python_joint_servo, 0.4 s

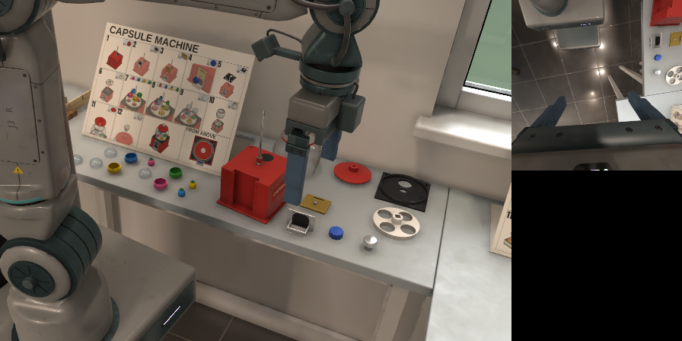R joints -19 -5 8 99 1 85 27, 377 165 353, 0 0 -100, 0 100 0, 110. Torso joints 395. Base. Camera 547 -365 718, -35 75 -56, 88 47 7
arm.servo_j([-0.331, -0.084, 0.137, 1.735, 0.012, 1.491, 0.466])
arm.gripper.move(0.110)
torso.move(0.395)
base.move(0.000, 0.000, 0.000)

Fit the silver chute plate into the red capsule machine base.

arm.servo_j([-0.330, -0.083, 0.136, 1.734, 0.012, 1.490, 0.465])
base.move(-0.109, -0.005, 0.082)
